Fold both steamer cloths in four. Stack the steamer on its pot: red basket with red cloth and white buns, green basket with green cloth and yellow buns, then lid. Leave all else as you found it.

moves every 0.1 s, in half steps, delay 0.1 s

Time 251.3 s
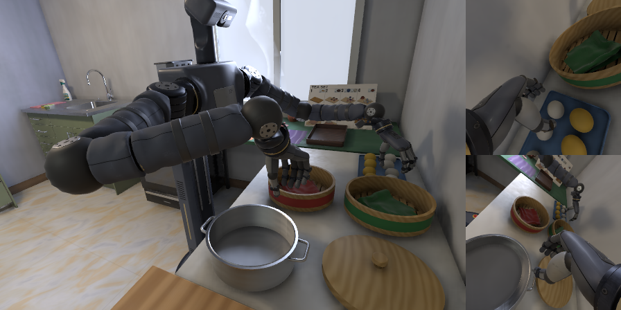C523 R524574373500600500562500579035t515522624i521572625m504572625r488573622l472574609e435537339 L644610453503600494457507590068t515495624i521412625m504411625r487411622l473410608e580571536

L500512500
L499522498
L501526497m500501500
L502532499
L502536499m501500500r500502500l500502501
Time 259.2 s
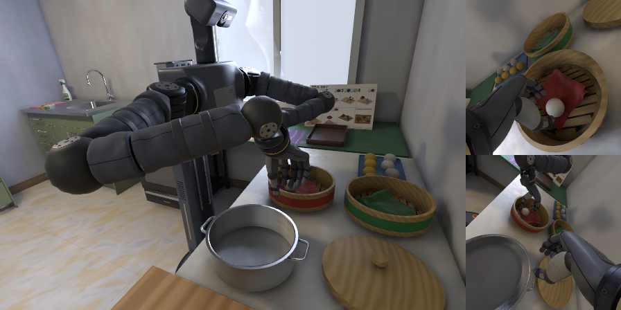C523 R524574373500600500562500579035t515522624i521572625m504572625r488573622l472574609e435537339 L549610453500600500403501523061t515491624i521416626m504416625r487418622l472414610e592549500

L535468492501506502500e516434523
L537474491501508502500
L533482492
L525488494500504500500
L512494497
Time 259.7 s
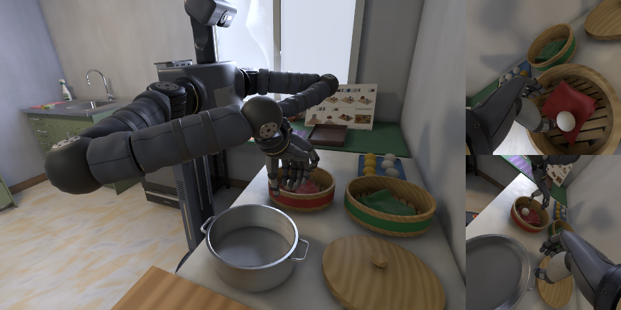C523 R524574373500600500562500579035t515522624i521572625m504572625r488573622l472574609e435537339 L557603451500600500404500528066t515494624i521413625m504413625r487412622l472411609e595537507

hold
hold
L513500502500504500500
L526498505500508500500
L545496508500510500500
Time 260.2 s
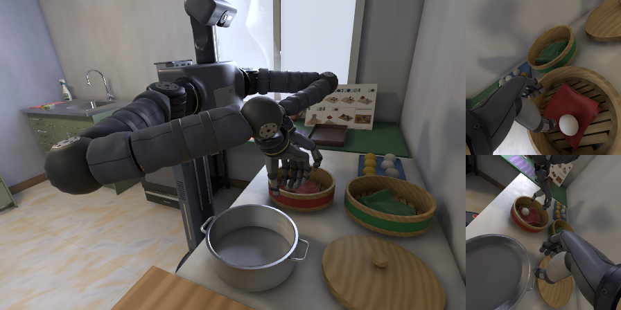C523 R524574373500600500562500579035t515522624i521572625m504572625r488573622l472574609e435537339 L560602451500600500405500530066t515494624i521413625m504413625r487412622l472411609e595535511

L557494509500514500500
L570494511500518500500
L580492512499520498500e487468594
L583494513499520498500e483470590
L583496513497520499500e477480582
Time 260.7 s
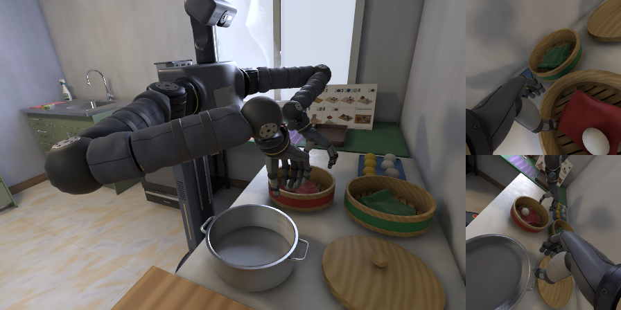C523 R524574373500600500562500579035t515522624i521572625m504572625r488573622l472574609e435537339 L577601453500600501410500544066t515494624i521413625m504413625r487412622l472411609e593528534

L584498514498520501500e476482576
L585498516499522498500
L585500516499522498500
L587500519499522498500
L590502520496522498500
